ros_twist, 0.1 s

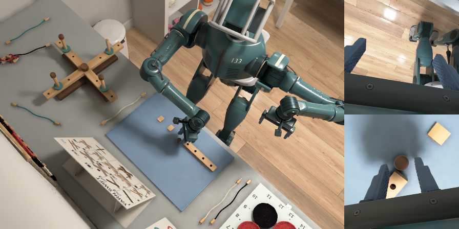R 444 11 847, 24 -27 -93, -77 -64 -1, 42. L 248 343 1030, -1 0 -100, 0 -100 0, 110. Base. Camera 1019 303 2370, -38 -23 -89, -57 82 3

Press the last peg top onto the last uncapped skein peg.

right_twist: {linear: {x: 0.015, y: -0.028, z: -0.076}, angular: {x: 0.00, y: 0.00, z: 0.00}}
right_gripper: {position: 0.042}
left_twist: {linear: {x: 0.000, y: 0.000, z: 0.000}, angular: {x: 0.00, y: 0.00, z: 0.00}}
left_gripper: {position: 0.110}
cmd_vel: {linear: {x: 0.000, y: 0.000}, angular: {z: 0.00}}
